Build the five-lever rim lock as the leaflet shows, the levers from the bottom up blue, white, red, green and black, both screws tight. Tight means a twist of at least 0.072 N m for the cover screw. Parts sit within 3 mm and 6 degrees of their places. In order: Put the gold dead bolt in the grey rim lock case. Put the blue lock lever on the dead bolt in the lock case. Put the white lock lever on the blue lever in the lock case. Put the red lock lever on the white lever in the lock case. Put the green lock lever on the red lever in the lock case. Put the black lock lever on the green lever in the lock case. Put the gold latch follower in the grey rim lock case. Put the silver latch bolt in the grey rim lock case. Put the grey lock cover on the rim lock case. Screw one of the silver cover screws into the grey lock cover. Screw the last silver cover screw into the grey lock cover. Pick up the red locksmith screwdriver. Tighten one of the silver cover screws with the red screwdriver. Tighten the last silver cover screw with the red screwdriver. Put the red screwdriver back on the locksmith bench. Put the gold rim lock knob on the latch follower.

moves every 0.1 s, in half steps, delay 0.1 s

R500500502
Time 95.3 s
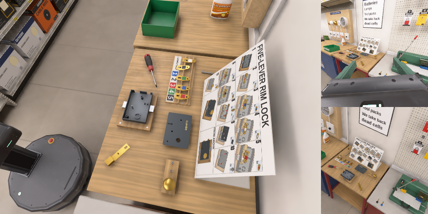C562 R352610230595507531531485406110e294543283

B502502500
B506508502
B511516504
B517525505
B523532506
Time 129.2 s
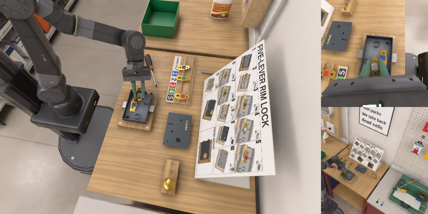C562 R471678358499583445400501503024e397577387

R467510472500518502500
R488508491498508502500
hold
hold
R498498500
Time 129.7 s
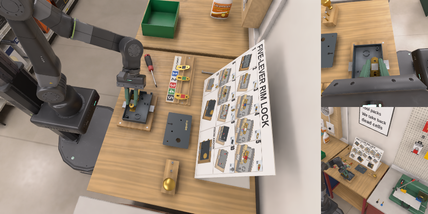C562 R465679353491583445401500516024e397577385

hold
R500500498500498498500
R502504498500494498500
R500506500
R498508500
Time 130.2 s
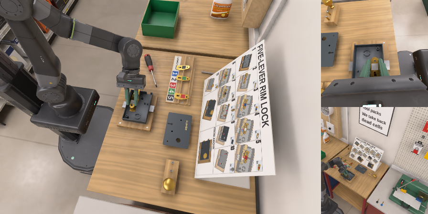C562 R465680352493583444401500514024e396577384

R498512500
R498516500
R498518500
R500518500
R500512500
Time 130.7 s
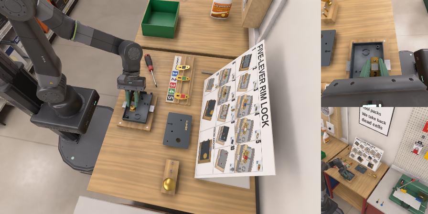C562 R465684352493583444401500514024e398577385

R498504500
R498500500
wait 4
R498500500
hold
hold
R500500500500500500515
R500500500502500500503
hold
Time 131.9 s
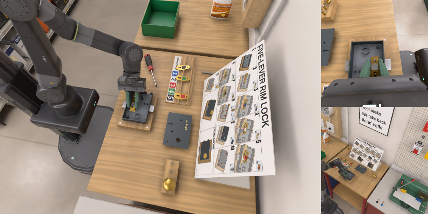C562 R465685353493583444401500514024e400578385

R498500500500500500500
hold
hold
hold
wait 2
R498478500
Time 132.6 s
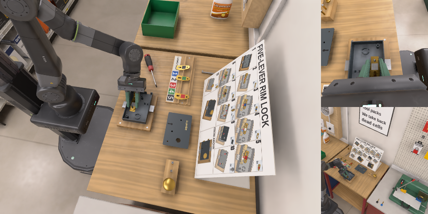C562 R465685353493583445401500514027e400578385

R504458500500498500500
R524460505500482500500
R548474509500462500513
R569486514500446500500
R583494517500438500500
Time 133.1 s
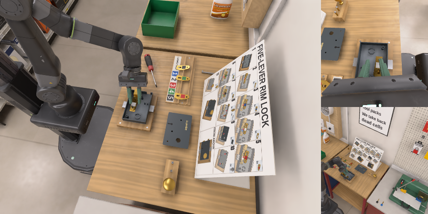C562 R471678354500583444400500500027e396577385

R587500517500434498500
R587500517500432498500
R587498519500432498500
R589498521500432498500
R587500521500432498500
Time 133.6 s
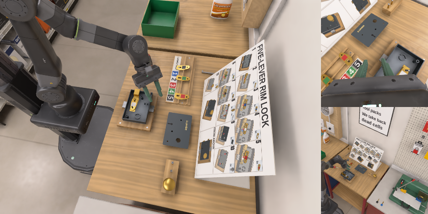C562 R494677359532583454418500443040e400578385

R587500521500432498500
R587498521500432498500
R583500521500434498500
R571506518500442498500
R555514513502454500500
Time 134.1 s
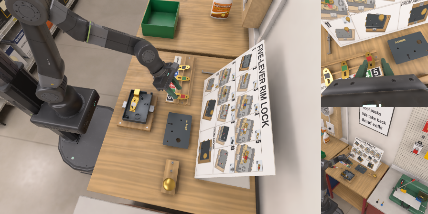C562 R518677365553583482467500405040e409581383

R532518508502474500500
R510518503
hold
R496502500
hold
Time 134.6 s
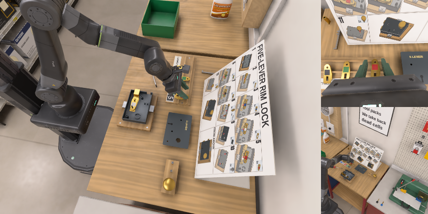C562 R526682367556583494488501401040e416584382

hold
R498506500498498500500
R496514500
R496520500500498500500
R498522500
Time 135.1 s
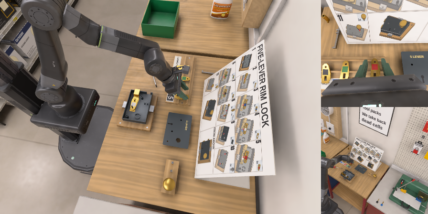C562 R525683367556583494489500401040e416584382

R498520500
R498516500
R498508500
R498504498
hold
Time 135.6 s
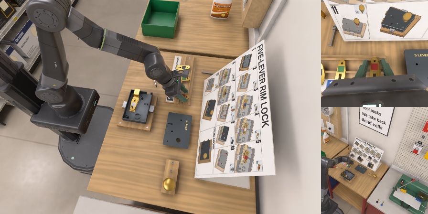C562 R525688367556583494490500401040e419586382

R498500500
R498498500500500500484
hold
R498498500
hold
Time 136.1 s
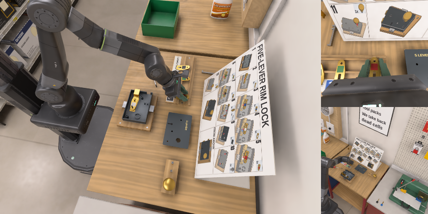C562 R525689367555583494490500401027e419586382

hold
R498498500500500498495
hold
R498498500500500500500
hold
hold
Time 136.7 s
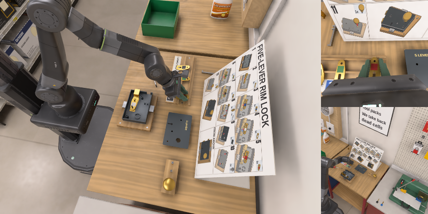C562 R525689367556583494490500401027e419586382

R498464500
R496434500
R488440497500506500500
R478468495500516500500
R453488487500536500500
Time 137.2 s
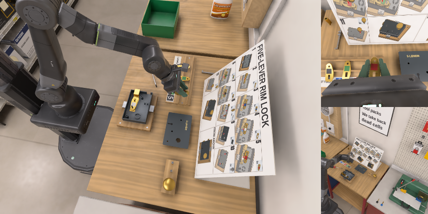C562 R524678366556583492486500401027e414583382

R427494482500556500500
R413496479500564500500
R411498479500566500500
R413500479500566500500
R413500479500566500500
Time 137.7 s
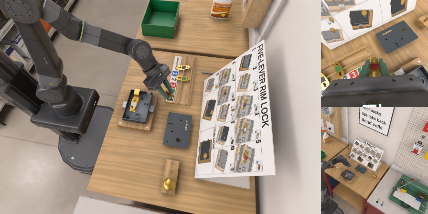C562 R504677361544583466438500421027e403579383

R411500479500568500500
R409500479500568500500
R409500479500566502500
R409502481502566502500
R409502483502568502500
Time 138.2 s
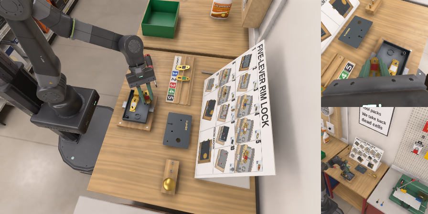C562 R480677356517583446404501471027e396577385

R415502483500564502500
R441506489500544502500
R470510496500522502500
R488508499
R496504500502502500500
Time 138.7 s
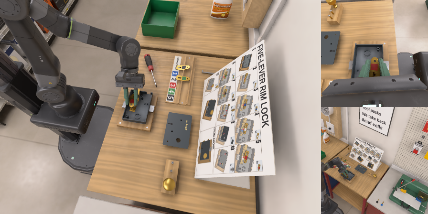C562 R465679353494582444401500510027e394576384

hold
hold
R502500500500496500500
R504500500500492500500
R502500500500492500500
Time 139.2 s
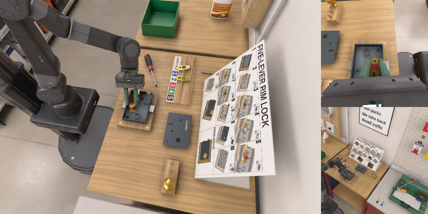C562 R465679353495583444400500509027e395576384

R500502500
R498504500
R498508500
R498512498
R498514498
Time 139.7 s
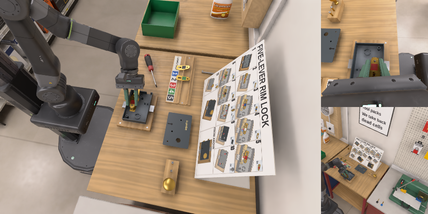C562 R465681353497583444400500506027e395576384

R500514500
R500514502
R500510502
hold
hold
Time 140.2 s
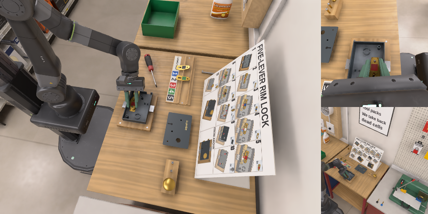C562 R465684352497583444400500506026e397577385

R500500502
hold
hold
R500500502500500500514
R500500502500500500503
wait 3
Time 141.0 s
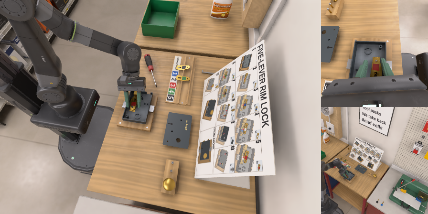C562 R467684352497583444400500506039e398577385

hold
hold
hold
R498480500
R502464502500498500500
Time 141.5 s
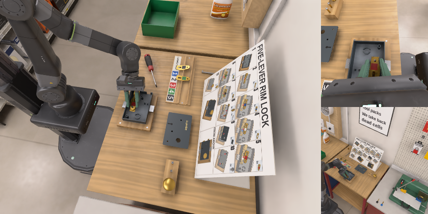C562 R465684353497583444400500506029e397577385

R525464515500482498500
R552476531500464500511
R576488544500450500500
R589496553500442500500
R593498555500438500500
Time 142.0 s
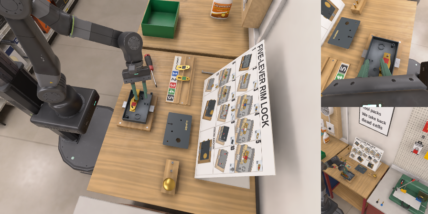C562 R478677360513583445403500477040e395577386

R593498557500436500500
R593500557500436498500
R593500559502436498500
R593498559502436500500
R591498559500436498500
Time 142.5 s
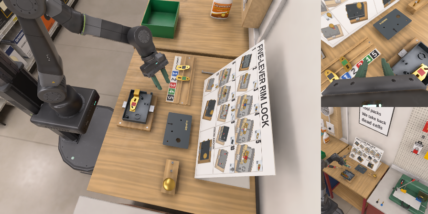C562 R503677376540583462432499427040e403579389

R591500559500436498500
R589500557502438498500
R575506548502446498500
R556514537500460498500
R529518520500478500500
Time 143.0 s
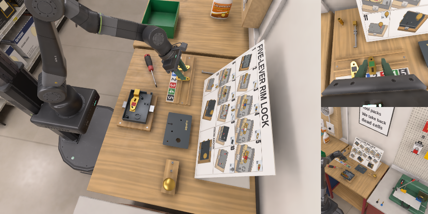C562 R526679391555583488479500402040e413584391

R508516504
R498508498
hold
R498500500
hold
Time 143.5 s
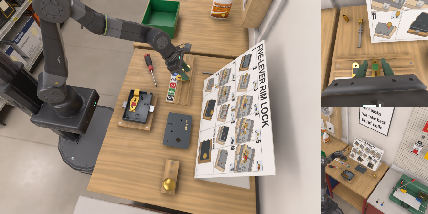C562 R528682392555583491485499401040e418586392

hold
R496506500
R496514498502500498500
R496520498
R496522498
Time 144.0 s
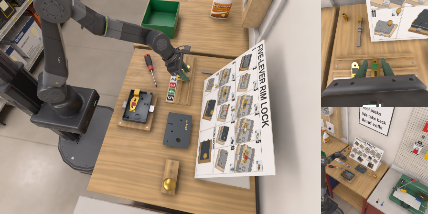C562 R528684392556583492485500401040e418586392

R498520500
R498516500
R498508500
R498504500
hold
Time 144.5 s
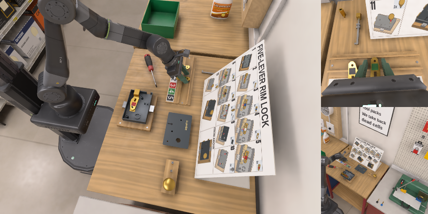C562 R528689393556583492485500401040e421587393

hold
R496498498500500500481
hold
hold
R498498500
hold
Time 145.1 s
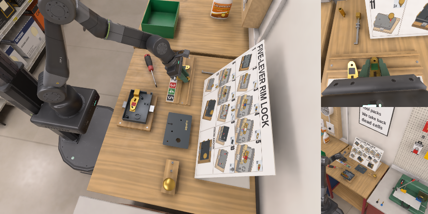C562 R528689392556583492485500401025e421587393

hold
R498498500500500500495
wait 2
R498462498
R496430498
R488438495500506500500
R477468487500514500500
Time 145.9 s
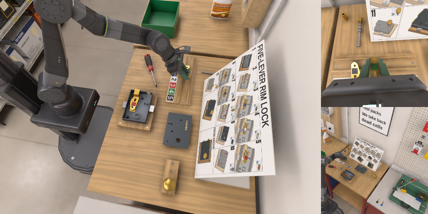C562 R528682392556583492485500401025e417585392

R452486467500534500500
R423492448500554500500
R409496441500564500500
R407500439500568500500
R407500439498568500500
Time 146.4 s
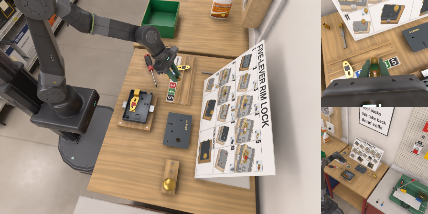C562 R513677383549583473451501413025e407581390

R405500441498566502500
R405500441500566502500
R405500441500568502500
R403500443500568502500
R403500443500568502500
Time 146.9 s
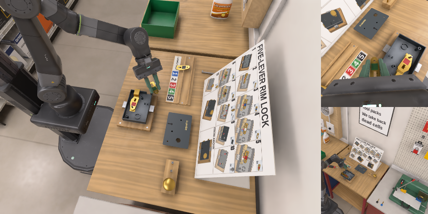C562 R488677367524583449409501458025e399578388

R405500443500568500500
R411502449500562502500
R440508467500542502500
R473512484500520502500
R490510495
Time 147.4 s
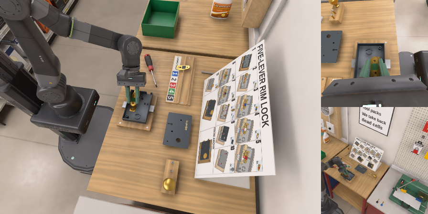C562 R466678353494583444401501512025e395577384

hold
hold
hold
R500502500
R500504500
R500506500
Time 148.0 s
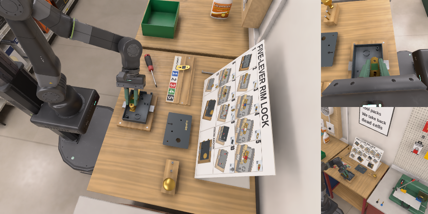C562 R465680353492583445401500514025e396577385

R500506500
R500508500
R498510500
R498512500
R500510500
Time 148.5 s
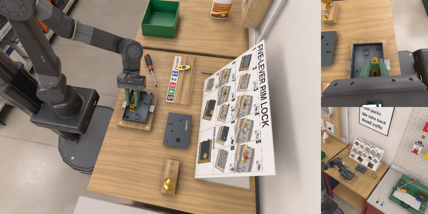C562 R465682353492583444401500514025e398577385

R500508500
hold
hold
hold
R498500500500500500515
R498500500500500500503
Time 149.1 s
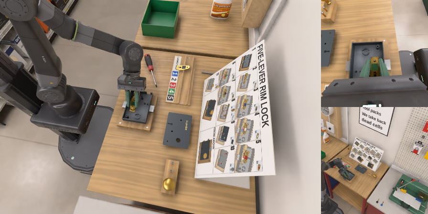C562 R465684353492583445401500514025e399578385

hold
hold
hold
hold
hold
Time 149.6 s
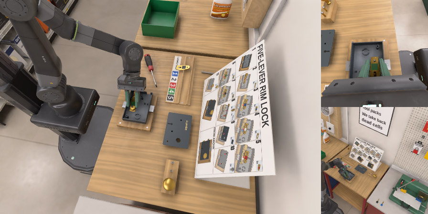C562 R465684353492583445401500514028e399578385

hold
R500480502
R506464506500494498512
R531466526500478500500
R557480549498460502500
R578490566494446500500
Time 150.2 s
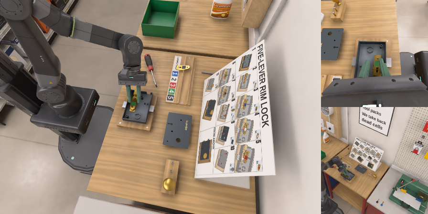C562 R470678357498583444400500503028e396577385

R586496573494438498500
R590500577496436498500
R592500579496436498500
R592500579496434498500
R592498581496434498500
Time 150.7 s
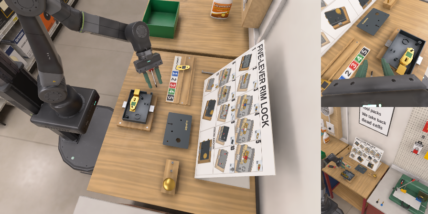C562 R494677377531580448414499448040e401579391

R590498579496434496500
R590498581496434494500
R588498579498436494500
R588498579498436494500
R578504568498442496500
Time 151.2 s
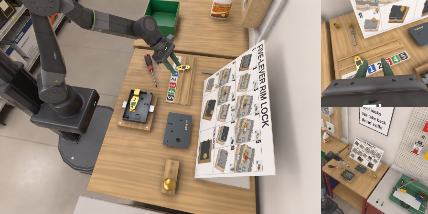C562 R518677399558577472458499409040e409582396

R561510555500454496500
R534514532500474496500
R511516511500490498500
R500510500
hold
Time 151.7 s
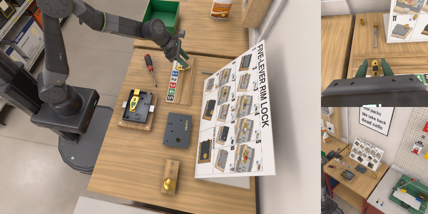C562 R529680410565575489485498401040e417586399

hold
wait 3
R496498496
hold
hold
hold
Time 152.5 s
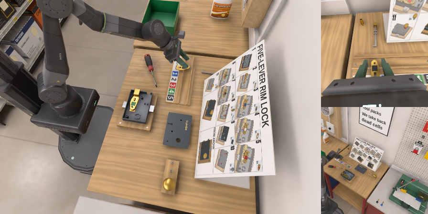C562 R529681409565575489485498401040e417586398

R498506500502496500500
R496516502502494500500
R496522500
R498522500
R500518500
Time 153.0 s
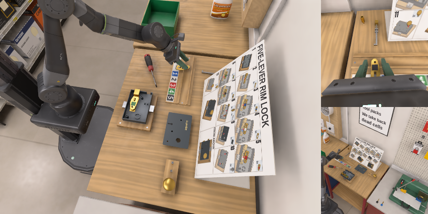C562 R529684410565576491488499401040e418587398

R498516498
R496510498
R498506498
hold
hold
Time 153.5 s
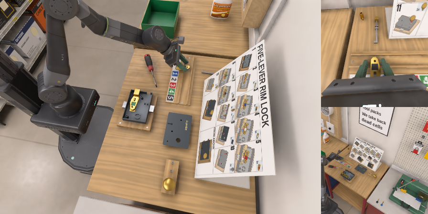C562 R529688410565576491488499401040e420588399

R496496498500500498483
hold
R498498500
hold
hold
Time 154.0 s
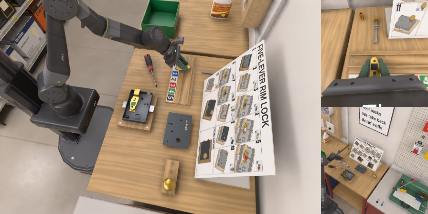C562 R529688409565575491488499401026e420588398

hold
R498466498500500500495
R496438496
R485442489500508502500
R473466476500518504500
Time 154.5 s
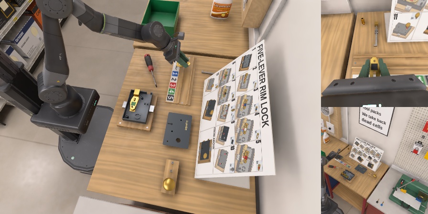C562 R528679409565575490486499401026e415585397

R447486451502538506500
R422496428504556508500
R408498417506564508500
R406500417506566508500
R406500417506566508500
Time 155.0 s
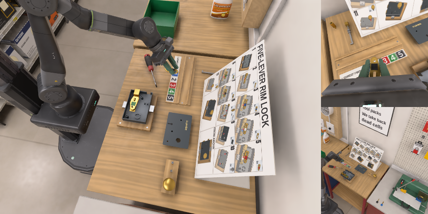C562 R511677393551580468447500415026e408582395

R406500417506566508500
R405500415508566508500
R405500415510568507500
R404500417510568505500
R404500419510566505500
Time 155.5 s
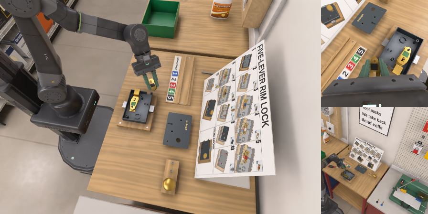C562 R484678368517586452405501467026e398577388

R404500419510566503500
R410502425508562500500
R439506449506544500500
R469510474502522500500
R488508491500508502500
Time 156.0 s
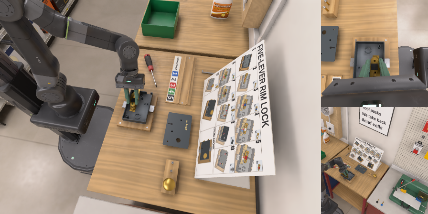C562 R466679353496589455401501510026e392576383

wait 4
R500500500
hold
R500500500
hold
hold
R498500500500498500500
R498502500
